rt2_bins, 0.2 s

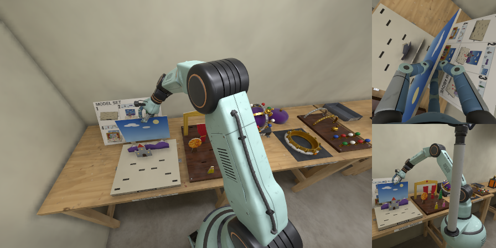R 608 199 232, 17 59 -79, 97 -25 2, 0, tips 0 -11 145, 4 4 145, -6 4 144. Base. Camera 43 178 700, 65 -28 -70, -39 -92 0

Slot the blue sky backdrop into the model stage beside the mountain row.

0 128 128 120 128 128 127 221 128 128 128 128 128 128 128 128 128 128 128 128
